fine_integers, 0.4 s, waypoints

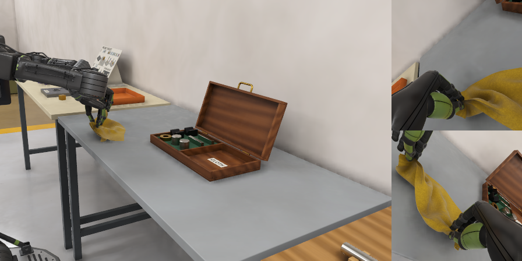R 425 -54 66, 0 -1 -100, 100 -8 0, 0, tips 17 42 125, 22 55 127, 4 51 124, -13 47 121, -27 49 109. L 539 128 81, 0 -1 -100, -100 0 0, 0, tips 16 -41 125, 22 -53 127, 5 -50 126, -13 -47 122, -28 -49 109. Base. Camera -63 -1556 522, 53 79 -29, 84 -55 4
42546,-5383,6644,23052,21269,-62,0,1719,4150,12456,2199,5454,12656,366,5104,12431,-1279,4714,12118,-2722,4928,10945,53863,12751,8060,22189,-22122,24,0,1566,-4129,12472,2188,-5342,12657,499,-4958,12590,-1261,-4670,12200,-2804,-4865,10949,0,0,0

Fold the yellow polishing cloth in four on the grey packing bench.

42597,-5320,8763,23056,21278,-104,0,2151,8378,9852,1885,2739,11323,481,4116,11864,-1276,4698,12110,-2712,4924,10945,53804,12707,10156,22177,-22108,-21,41,2099,-8398,9876,1825,-2513,11211,556,-3651,11789,-1261,-4751,12200,-2795,-4861,10949,0,7,1
